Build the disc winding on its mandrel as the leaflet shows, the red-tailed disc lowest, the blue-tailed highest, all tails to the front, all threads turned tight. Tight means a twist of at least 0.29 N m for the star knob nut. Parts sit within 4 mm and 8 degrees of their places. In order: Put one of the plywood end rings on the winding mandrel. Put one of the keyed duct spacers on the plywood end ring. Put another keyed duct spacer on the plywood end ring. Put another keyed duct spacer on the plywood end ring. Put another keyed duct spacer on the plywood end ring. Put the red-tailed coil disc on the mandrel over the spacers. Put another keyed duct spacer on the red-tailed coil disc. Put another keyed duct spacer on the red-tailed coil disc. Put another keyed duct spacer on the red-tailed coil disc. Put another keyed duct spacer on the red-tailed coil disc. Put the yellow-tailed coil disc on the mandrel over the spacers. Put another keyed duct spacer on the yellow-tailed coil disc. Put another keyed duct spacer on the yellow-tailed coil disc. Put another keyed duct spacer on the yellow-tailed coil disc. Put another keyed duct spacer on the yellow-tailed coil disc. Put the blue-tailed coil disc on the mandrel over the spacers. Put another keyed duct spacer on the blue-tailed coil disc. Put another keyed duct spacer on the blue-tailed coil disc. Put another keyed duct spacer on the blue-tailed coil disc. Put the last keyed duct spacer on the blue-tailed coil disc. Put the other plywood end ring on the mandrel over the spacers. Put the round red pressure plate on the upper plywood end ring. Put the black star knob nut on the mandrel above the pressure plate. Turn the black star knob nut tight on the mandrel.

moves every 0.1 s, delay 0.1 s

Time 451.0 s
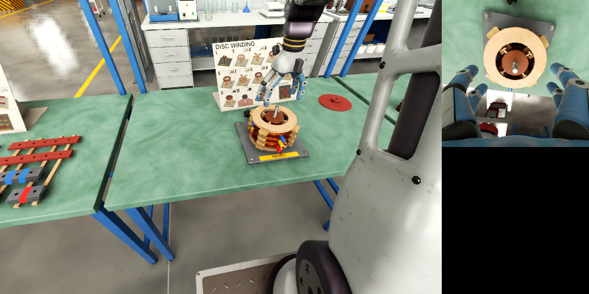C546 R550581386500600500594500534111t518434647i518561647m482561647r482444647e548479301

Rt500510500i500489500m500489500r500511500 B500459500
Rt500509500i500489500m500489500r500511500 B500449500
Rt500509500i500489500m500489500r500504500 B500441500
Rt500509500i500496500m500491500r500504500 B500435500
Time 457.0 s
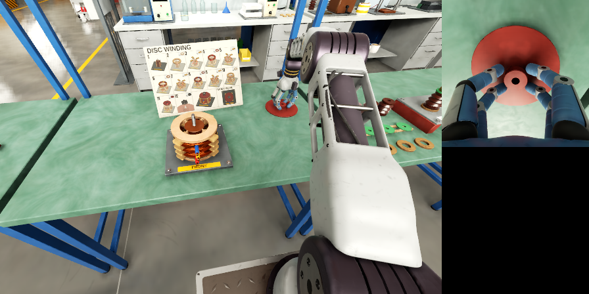C546 R576625444500600500594500534032t518476647i518524647m482524647r482478647e561540354

Rt500506500i500494500m500495500r500506500
Rt500506500i500494500m500494500r500506500
Rt500506500i500499500m500494500r500501500
Rt500510496i500485494m500486495r500515494
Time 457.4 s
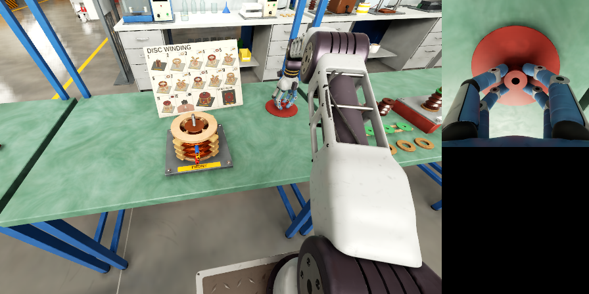C546 R576625444500600500594500534020t518483648i518519648m482519648r482482648e561540354

Rt500519491i500471486m500472486r500529485
Rt500526485i500461477m500462477r500539476
Ri500463479m500464478r500537478
Rt499524487i500464479m500465479
Ri500465480
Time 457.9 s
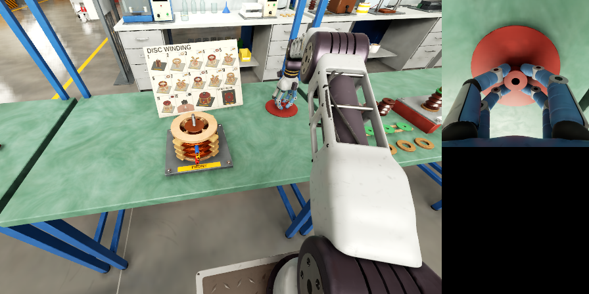C546 R576626444500600500594500535014t520486646i518516646m482516646r482485646e561540354

R500499500500501500500
hold
hold
R497492499
R493486496500500500500
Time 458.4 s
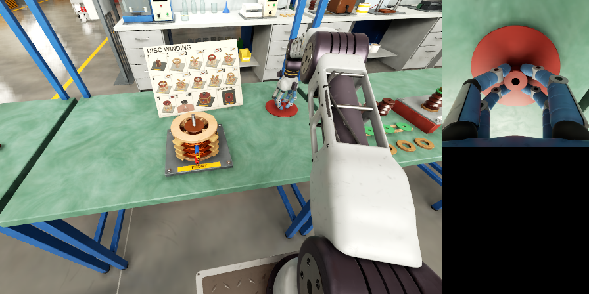C546 R576625444500600500594500534014t520486646i518516646m482516646r482485646e561540354

R485480491500499500500
R479474485500497500500
R471473480500496500500
R466474476501495500500
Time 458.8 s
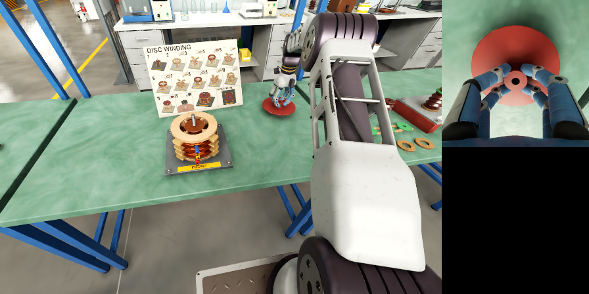C546 R567618439500600500593500537014t520486646i518516646m482516646r482485646e556527349

R462477474500494500500
R461476472500493500500i501464479m501465480r501536479
R460476472500493500500
R460476472500493500500
